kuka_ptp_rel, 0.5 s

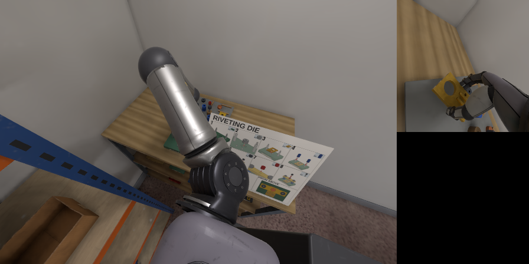R joints 124 27 -49 99 -52 21 74, 350 -573 73, 0 0 -100, 52 -85 0, 51, tips 13 8 104, 20 71 106, 5 72 105, -8 36 47. Torso joints 836. Base. Head -67 55. Camera 79 -70 648, 22 -52 -82, -92 -39 0

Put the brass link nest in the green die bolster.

PTP_REL {A1 -0.37, A2 -5.02, A3 2.46, A4 0.58, A5 11.82, A6 -15.01, A7 8.93}
GRIP(36.1)
